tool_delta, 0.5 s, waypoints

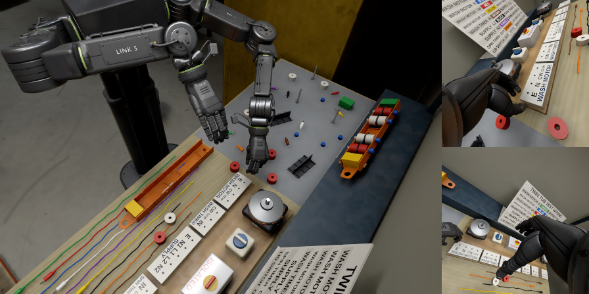R -17 507 462, 0 100 0, 57 0 -82, 81, tips 13 -10 103, 18 89 104, 3 90 105, -11 90 102, -24 88 86. L 100 794 529, -18 98 -7, -16 4 99, 22, tips 12 -22 104, 20 -57 105, 5 -57 105, -8 -33 56, -18 -33 50. Base. Camera 1748, 1 79 61, 100 -1 0

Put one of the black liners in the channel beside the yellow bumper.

R500500500500500500500 L282535476510512443501i500500500m500500500r500500500l500500500 B500500500
